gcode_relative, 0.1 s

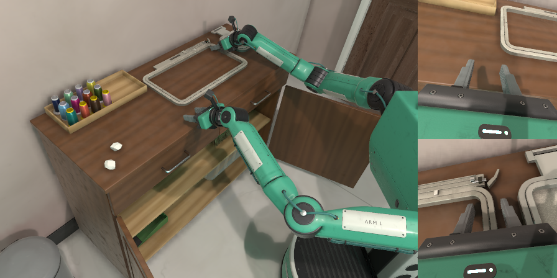R 585 -892 815, 56 -57 -60, -71 -71 1, 48. L 721 -343 852, 62 -63 -47, -72 -70 -1, 48. Camera 765 570 1652, -9 -70 -71, -100 6 6

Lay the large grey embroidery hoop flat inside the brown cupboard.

T1 G91 G1 X-0.2 Y0.7 Z0.0 A0.0 B0.0 C0.0 S8.3
